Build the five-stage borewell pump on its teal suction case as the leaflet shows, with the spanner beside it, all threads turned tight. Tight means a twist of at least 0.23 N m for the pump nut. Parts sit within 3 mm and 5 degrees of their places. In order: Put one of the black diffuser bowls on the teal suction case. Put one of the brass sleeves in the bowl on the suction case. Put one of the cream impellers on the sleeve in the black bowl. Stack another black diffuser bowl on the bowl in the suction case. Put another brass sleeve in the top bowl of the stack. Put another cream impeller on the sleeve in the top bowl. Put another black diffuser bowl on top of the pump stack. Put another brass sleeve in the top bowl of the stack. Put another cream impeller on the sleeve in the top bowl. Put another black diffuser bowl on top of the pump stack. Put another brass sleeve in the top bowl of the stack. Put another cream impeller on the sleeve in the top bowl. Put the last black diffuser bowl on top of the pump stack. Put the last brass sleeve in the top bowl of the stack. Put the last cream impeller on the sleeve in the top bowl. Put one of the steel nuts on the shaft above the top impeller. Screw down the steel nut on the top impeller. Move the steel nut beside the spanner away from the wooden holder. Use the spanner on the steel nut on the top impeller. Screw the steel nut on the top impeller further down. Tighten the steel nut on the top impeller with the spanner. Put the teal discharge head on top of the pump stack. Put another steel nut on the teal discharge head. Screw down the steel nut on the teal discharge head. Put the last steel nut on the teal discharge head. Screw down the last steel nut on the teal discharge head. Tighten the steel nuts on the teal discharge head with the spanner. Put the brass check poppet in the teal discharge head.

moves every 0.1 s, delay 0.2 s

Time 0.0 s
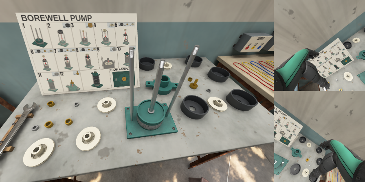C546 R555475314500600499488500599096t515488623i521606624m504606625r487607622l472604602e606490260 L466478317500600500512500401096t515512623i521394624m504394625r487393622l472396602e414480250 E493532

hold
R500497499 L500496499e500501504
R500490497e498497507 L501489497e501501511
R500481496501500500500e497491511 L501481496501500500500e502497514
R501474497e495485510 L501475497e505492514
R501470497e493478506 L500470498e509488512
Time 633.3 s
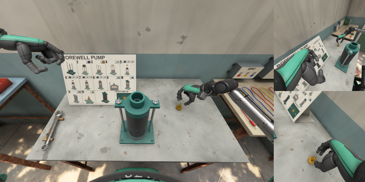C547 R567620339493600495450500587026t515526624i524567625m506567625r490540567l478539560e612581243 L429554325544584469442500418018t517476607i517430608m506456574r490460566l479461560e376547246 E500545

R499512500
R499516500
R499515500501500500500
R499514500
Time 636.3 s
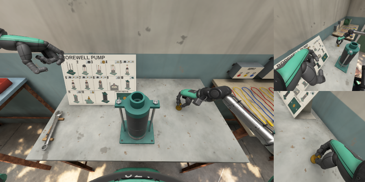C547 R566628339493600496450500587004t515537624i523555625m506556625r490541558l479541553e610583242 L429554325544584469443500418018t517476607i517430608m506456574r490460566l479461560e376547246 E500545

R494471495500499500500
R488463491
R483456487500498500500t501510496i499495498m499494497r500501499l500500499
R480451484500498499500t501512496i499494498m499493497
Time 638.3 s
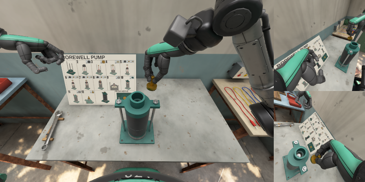C547 R512555313493600495437499578002t515537624i524554625m506555625r490543556l478542551e595561286 L429554325544584469442500418018t517476607i517430608m506456574r490460566l479461560e376547246 E500545

R490502498
R497503499
R500503500
R501502500
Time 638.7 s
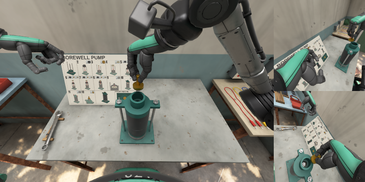C547 R503552310494600495436500577002t515537624i524554625m506555625r490543556l478542551e589556292 L429554325544584469442500418018t517476607i517430608m506456574r490460566l479461560e377547246 E500545

hold
hold
hold
R500500499
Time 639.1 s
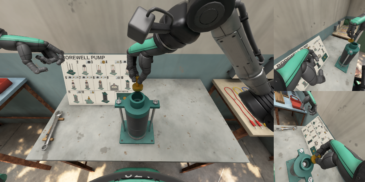C547 R503554310494600495436500577002t515537624i524554625m506555625r490543556l478542551e590556291 L429554325544584469443500418018t517476607i517430608m506456574r490460566l479461560e377547246 E500545

R500500497499500500500t499511496m500492496
R499500495499500499500
R499500494499500499500
R499501494499500499500
R500501495498500499500e502494501
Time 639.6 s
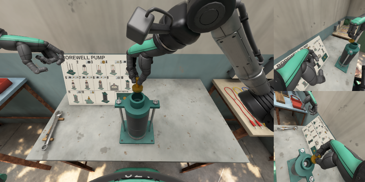C547 R502554309494600494436501577002t515537624i524554625m506555625r490543556l478542551e589556291 L429554325544584469443500418018t517476607i517430608m506456574r490460566l479461560e376547246 E500545

R500500495e504491501
R500500495499500499500e505490501
R499500494499500499500e503493501
R499500494498500499500
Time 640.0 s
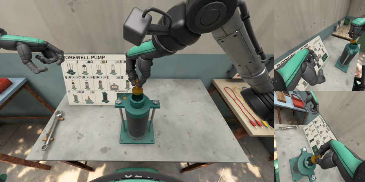C547 R502554306496600492436503576002t515537624i524554625m506556625r490543556l478542551e590554292 L429554325544584469443500418018t517476607i517430608m506456574r490460566l479461560e376547246 E500545

R500501495
R500501495499500499500
R500501495499500499500
R499501496499500499500
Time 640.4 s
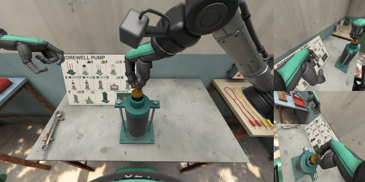C547 R502555305497599490436505576002t515537624i524554625m506556625r490543556l478542551e590553292 L429554325544584469443500418018t517476607i517430608m506456574r490460566l479461560e377547246 E500545

R499502497499500499500
R500502498
R500503500
R500503501
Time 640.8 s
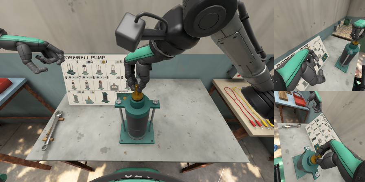C547 R502556303498599489436508576002t515537624i524554625m506556625r490543556l478542551e590553293 L429554325544584469443500418018t517476607i517430608m506456574r490460566l479461560e377547246 E500545

R499503501
R499503500501500501500
R500504500502500501500
R501504499503500502500
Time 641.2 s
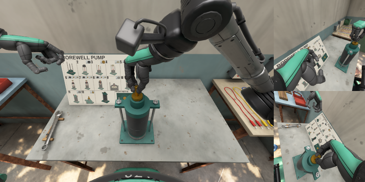C547 R502557303498599489436507576002t514537624i524554625m506556625r490543556l478542551e590554292 L429554325544584469443500418018t517476607i517430608m506456574r490460566l479461560e376547246 E500545

R501504499503500502500
R500505499502500502500
R500505499501500501500
R500505500501500501500
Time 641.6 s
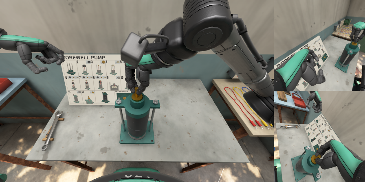C547 R502559303495600493436502577002t514537624i524554625m506556625r490543556l478542551e592556290 L429554325544584469443500418018t517476607i517430608m506456574r490460566l479461560e376547246 E500545

R500505500
R500506500
R500505500
R500505500
